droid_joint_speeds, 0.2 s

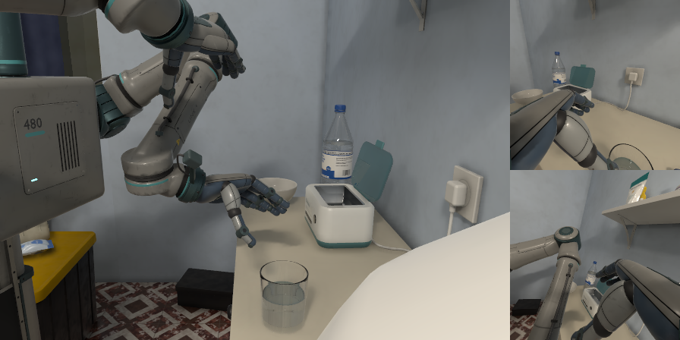R joints 142 54 62 116 7 -47 -17, 385 32 395, -27 56 -79, 40 81 43, 93, tips 15 -10 122, 21 103 119, 4 105 123, -13 105 119, -28 101 98. L joints 126 16 51 130 17 126 -31, 486 90 156, 71 -3 -70, -28 -93 -24, 93, tips 15 10 122, 21 -103 119, 4 -105 123, -13 -106 119, -28 -102 98. Torso joints 766. Camera 653 -533 412, -28 93 -25, 96 29 1

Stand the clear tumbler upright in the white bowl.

[0.00, 0.00, 0.00, 0.00, 0.00, 0.00, 0.00, 0.00, 0.000, 0.000, 0.000, 0.000, 0.000, 0.000, 0.000, 0.000, 0.000, 0.000, 0.000, 0.000, 0.000, 0.000, 0.000, -0.19, -0.09, 0.45, -0.11, 0.39, 0.02, -0.08, 0.00, 0.000, 0.000, 0.000, 0.000, 0.000, 0.000, 0.000, 0.000, 0.000, 0.000, 0.000, 0.000, 0.000, 0.000, 0.000, 0.000]
